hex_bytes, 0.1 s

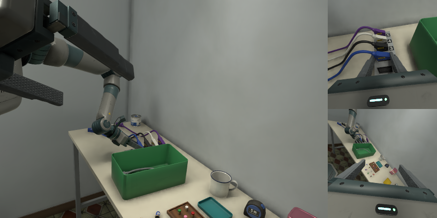R -111 77 343, 45 48 76, 87 -42 -25, 128. L -90 573 1100, 66 60 44, 56 0 -83, 55. Camera 627, 2 30 95, 100 -8 0

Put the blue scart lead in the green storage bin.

8047FE80180080080000082C7F47DA800800800A43
